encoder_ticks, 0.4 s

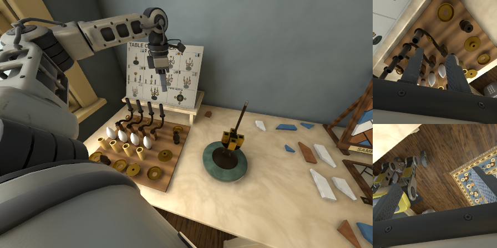R joints 24 116 14 109 129 -115 26, 250 -390 441, 0 0 -100, 0 -100 0, 110. L joints 116 69 -106 90 -81 98 -20, 438 412 267, -1 0 -100, -64 -77 1, 36. Torso joints 472. Base. Head 36 44. Camera 106 49 510, 58 43 -69, 59 -80 0
2318,3363,2208,3293,3516,737,2347,110,3363,2829,836,3066,1132,3164,1825,36,472,0,0,2048,2463,2545

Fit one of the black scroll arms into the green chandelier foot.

2318,3363,2208,3293,3515,737,2347,110,3259,2850,811,2989,1094,3055,1723,36,472,0,0,2048,2462,2545
